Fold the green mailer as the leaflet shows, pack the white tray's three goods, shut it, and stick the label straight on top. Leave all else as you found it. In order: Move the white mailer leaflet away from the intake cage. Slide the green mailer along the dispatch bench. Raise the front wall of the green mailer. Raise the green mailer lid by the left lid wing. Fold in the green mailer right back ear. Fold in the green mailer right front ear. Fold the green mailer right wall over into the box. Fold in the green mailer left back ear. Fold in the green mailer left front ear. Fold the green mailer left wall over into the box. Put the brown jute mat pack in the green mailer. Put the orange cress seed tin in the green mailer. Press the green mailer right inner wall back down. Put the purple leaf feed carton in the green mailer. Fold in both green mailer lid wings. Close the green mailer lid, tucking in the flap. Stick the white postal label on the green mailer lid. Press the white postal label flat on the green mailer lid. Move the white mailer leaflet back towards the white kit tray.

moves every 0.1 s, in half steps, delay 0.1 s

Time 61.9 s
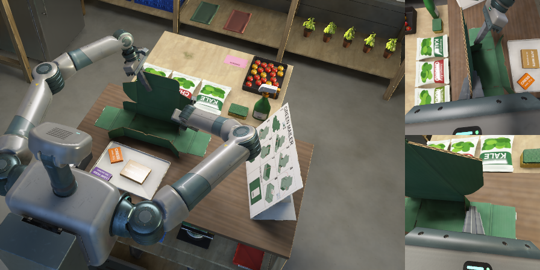C551 R497873557493587549593524471000e548777465 L462837579540591486471498404003e370782533

R438504537489498488500
R448502549492498490500
R460500552496498492500
R474500539498500494500
R491500516
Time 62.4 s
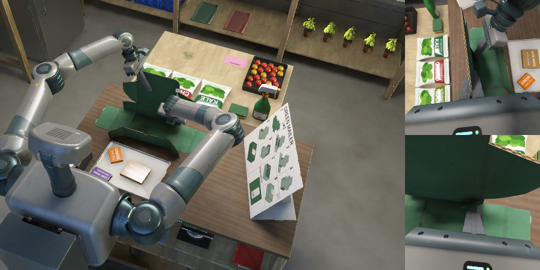C551 R487874565499590543594515471000e535777476 L462837579540591486471498404003e370782533

R523500475504500504500
R555500437507500512500e579498442
R588498418505500516500e608494415
R602498411499500516500e610494405
R597506399487498513500e592490411
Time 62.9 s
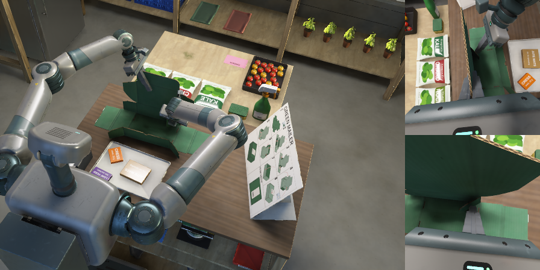C551 R494873557495589545594520471000e548776466 L462837579540591486471499404003e370782533

R583514386472494507500e571492426
R568518373464492504500e555490437
R555518363460492502500e545486444
R535516354462492502500
R509510353468494502500
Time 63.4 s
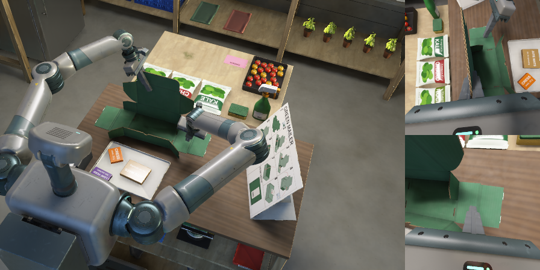C551 R509876535490595528594519471000e560773452 L462837579540591486471499404003e370782533

R482506373476496499500
R459502398482498499500e504486492
R440500427486498499500
R429500447490498498500
R422502470490498500500
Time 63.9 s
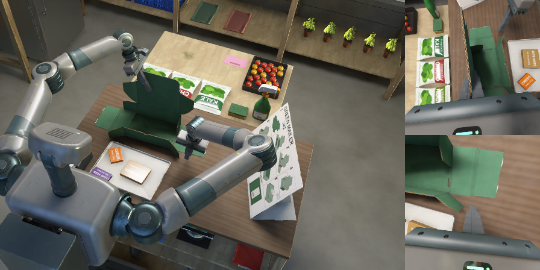C551 R503877513489598515594515471000e562771449 L462837579540591486471499404003e370782533

R420502492
R429502523
R444502547
R483506561e462508544
R519512563
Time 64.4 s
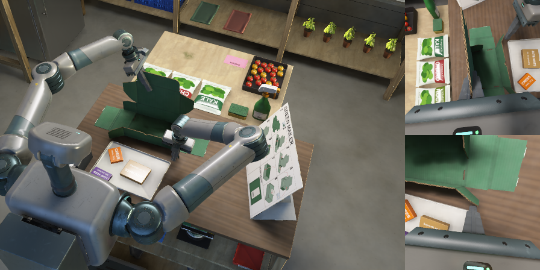C551 R490877515489599511595514471000e554771459 L462837579540591486471499404003e370782533

R543518564
R551524566500500500500
R542522574498500500500
R524516579496500502500
R502508582494500504500
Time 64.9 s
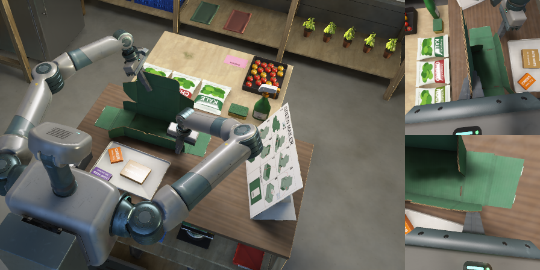C551 R497881528488599510595514471000e551776462 L462837579540591486471499404003e370782533

R480504579494500504500
R457502570492498504500e435522557
R439500559492498504500
R426500538492498502500
R419498518492498500500
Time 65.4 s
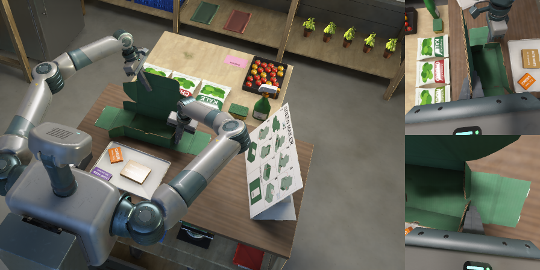C551 R491881542485599504594515471000e540781473 L462837579540591486471499404003e370782533

R422498494
R431500479
R453500478498500500500
R479500489
R528500509502502500500
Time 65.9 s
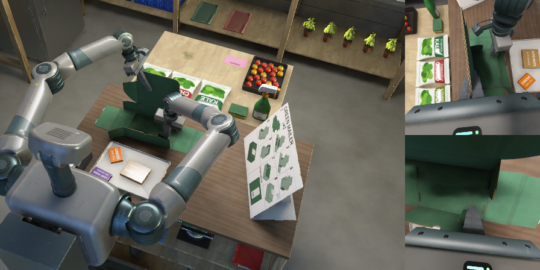C551 R478881541486599501595514471000e534781477 L462837579540591486471499404003e370782533

R571500521504502502500e529508481
R609498513508502502500e556498459
R624494494512502501500
R633492484514502501500
R635490481514502501500
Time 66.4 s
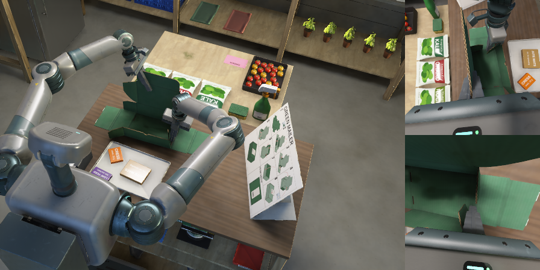C551 R493881542485599506594516470000e545780469 L462837579540591486471498404003e370782533

R637492485512502501500
R638494487512502501500e569506431
R636494489512502499500
R634492492512502499500
R618494492510502500500
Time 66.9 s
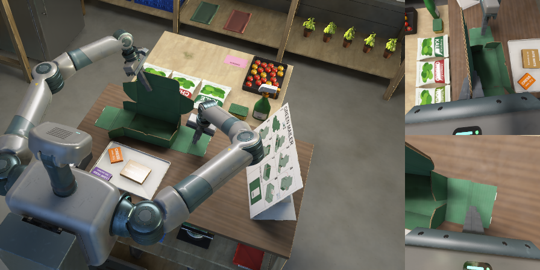C551 R520879539484598515594519471000e559780454 L462837579540591486471499404003e370782533

R596496493508502502500
R564498495
R538498496504502500500
hold
hold
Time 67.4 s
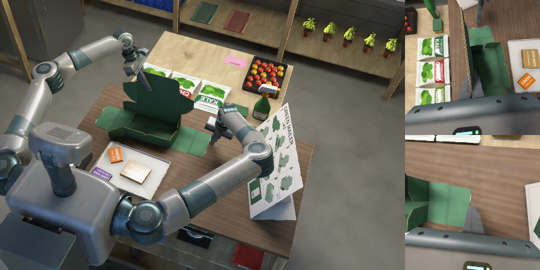C551 R535879538484597519593521471000e564782447 L462837579540591486471499404003e370782533

hold
hold
R502508500 L496524494494500498500
R504516498e496504504 L490518494494500494500
R506522496 L484512497492500490500
R506522496 L480506499491500486500
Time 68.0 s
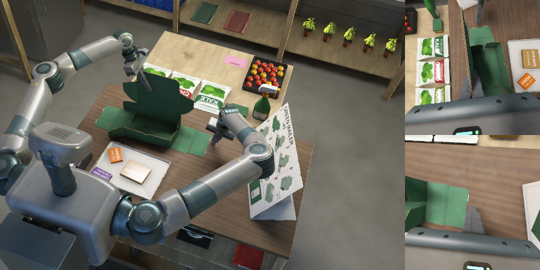C551 R536880538484597520593521470000e564783447 L462837579540591486471499404003e369782533

R502514496 L480506499
R498508498500498502500
R482498503502498510500
R468492508507500522500 L496512496
R460484510510500532500 L500518496496498498500
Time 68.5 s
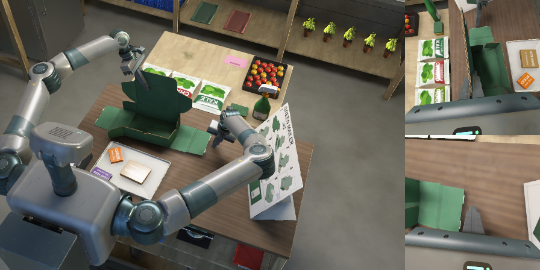C551 R536882537482596520593524471000e565785446 L460836579543589485470498405003e366783534

R460478510512500539500 L506524494496498502500
R464470510514500543500 L512528491498498506500
R466464510514500543500 L514532491498498506500
R461456512514500543500 L512532491498498504500
R455452514512500539500e505532486 L508530494
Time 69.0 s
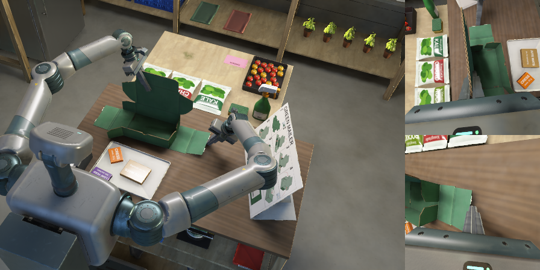C551 R530878539458587528584549474000e569793440 L461837579540591486470498405003e369783533

R441444519
R431440521505500516500
R421436524
R415438526
R411444526500500500500
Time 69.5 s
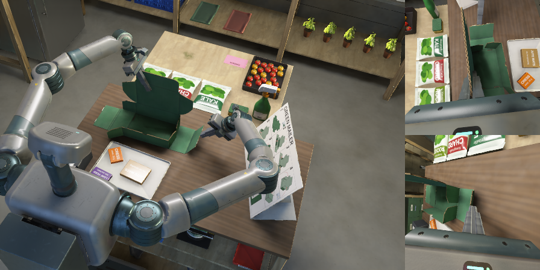C551 R519866543446578531576561476000e568791441 L461837579540590486470498405003e370782533

R409452526500500498500e474462545
R407466529500500496500
R405474527
R413478520500500500500
R424476512500500504500
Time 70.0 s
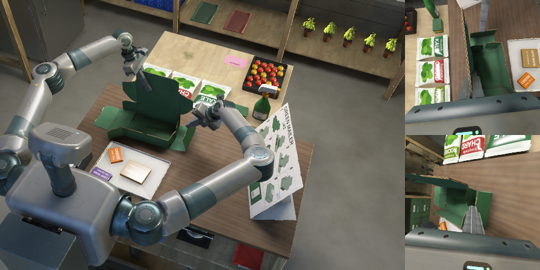C551 R501858548448579531577560476000e563785449 L461837579540590486470498405003e370783533

R434482507500500500500
R442490509498500492510e468468540
R452504508493500478506
R470514509490500468517
R490520504490500468500
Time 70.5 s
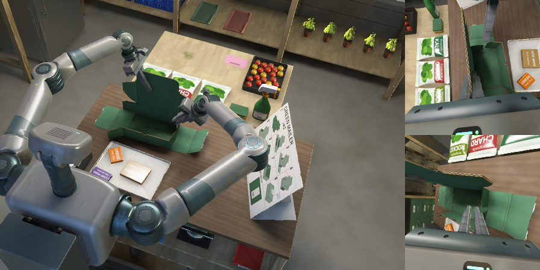C551 R489856550452583530580555475002e557778457 L462837579540590486471498404003e370783533

R506520500493500474536
R518520495495500480500
R522522493495500484523
R514530495500500496500
R504538500500500504514
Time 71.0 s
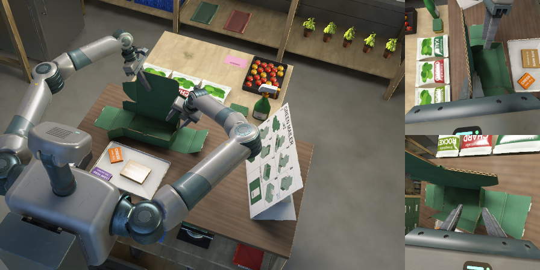C551 R490860550466590526587541473070e552774461 L462837579540590486470498404003e370782533

R492540504498500498500
R483534511495500482479e450488546
R481526511490500466500
R484520509488500457477
R494518504486500453500
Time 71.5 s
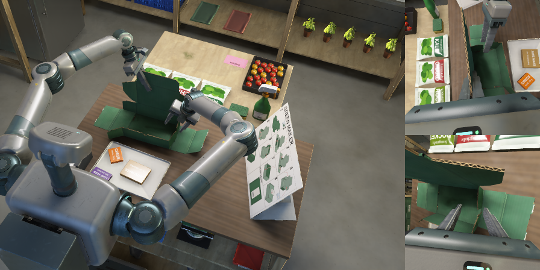C551 R488867551473594523590532472059e544772468 L462837579540590486471498404003e370783533

R502518502486500453496
R508526500490500462500
R510536498495500476493
R516548495500500492500
R520554493500500500485e502532504
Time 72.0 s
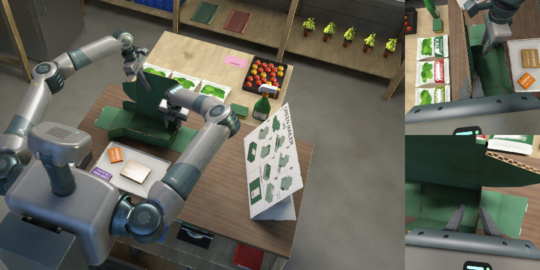C551 R489872552498599516595507471048e532769477 L462837579540590486471498404003e370783533

R520544493498500498500
R516528495498500490494
R514514495497500486500
R516506495497500488473e488510509
Re498516504
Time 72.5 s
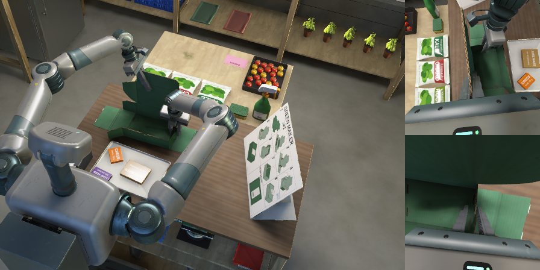C551 R492879551502599514596502471012e531771478 L462837579540590486470498404003e370782533

R510502498
hold
hold
hold
R506504500
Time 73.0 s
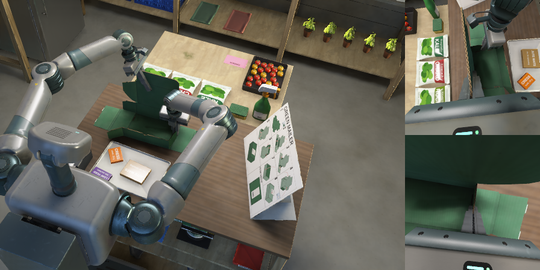C551 R492879550504599514596500472002e532772478 L462837579540590486470498404003e370783533

R506512498
R506524498
R508534498
R508544498 L506528494496500502500
R510552498
R510560498
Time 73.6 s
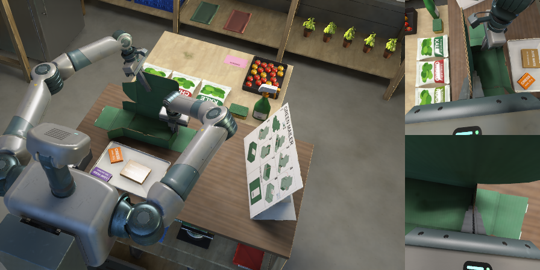C551 R492879550505598517596500472002e532773478 L461837578540590487470499404003e370783533

R510562498
hold
hold
hold
hold
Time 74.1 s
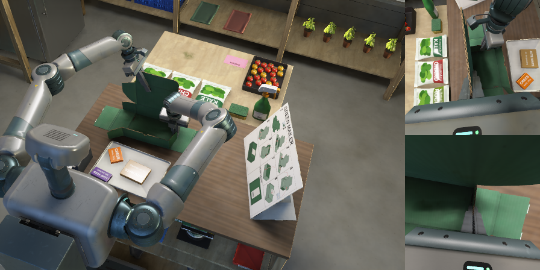C551 R492881550504599516596500472002e532775478 L461837577540590485470497405003e371783533

R508550502
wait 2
R504526502498502500500e494508504
R502506502500500500511e498492500
R500500502e496486500
Re498494500
hold
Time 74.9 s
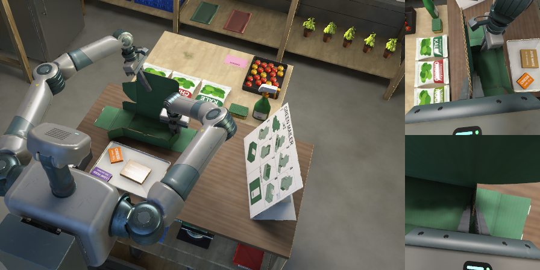C551 R493883551504599515596500473013e531774479 L462837580540590485470498405003e371783533

R498488494
R504482496498502500500
R508476498496504502500
R508478500
R506486500
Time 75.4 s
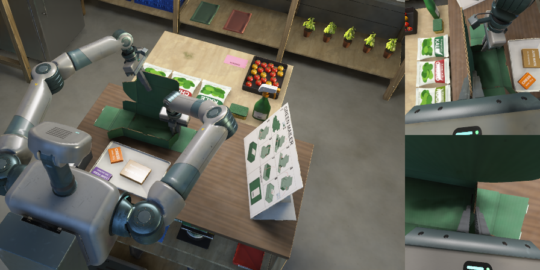C551 R493879550504599514596500471013e532772478 L462837579540590486470499404003e370783533

hold
R502498500500502500487
hold
hold
hold
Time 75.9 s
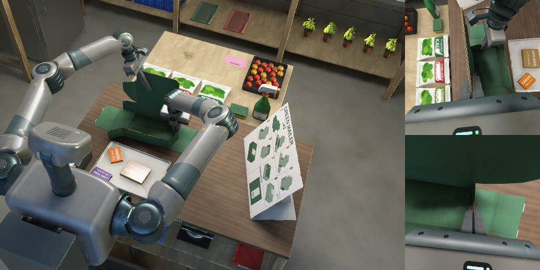C551 R493878550504599514596500470002e532771478 L462837579540591486471499404003e370783533

L502528492
hold
R506502500
R506510500
R506520500
R508528500
R508536500
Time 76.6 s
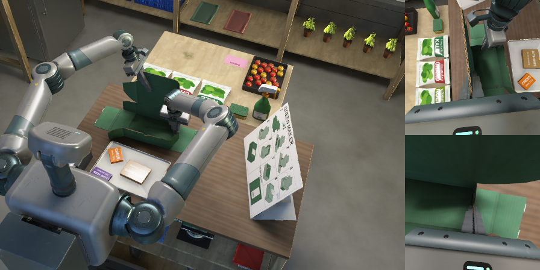C551 R493878550504599515596500471002e532772478 L462837578540591487471499404003e370783533

R510544500
R510552500
R512560499e489542513
R512566499e489548513
R512566499e489548513
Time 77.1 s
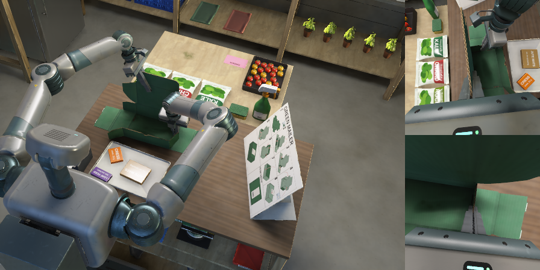C551 R492879550506598520596501471002e532772478 L462837577540590486471498404003e371783533

Re490544510
hold
hold
hold
R506528500496500500500
